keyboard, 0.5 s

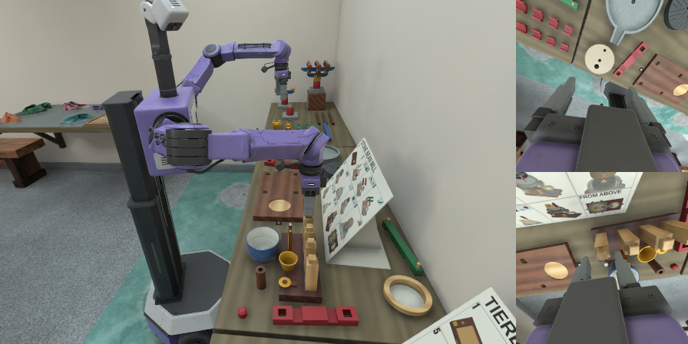R 134 496 683, 0 100 0, -10 0 -99, 45. L 104 316 1402, -1 100 1, 14 1 -99, 94. Base. Camera 1434, -2 47 88, 100 4 0

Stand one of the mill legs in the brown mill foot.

R> f36 s1
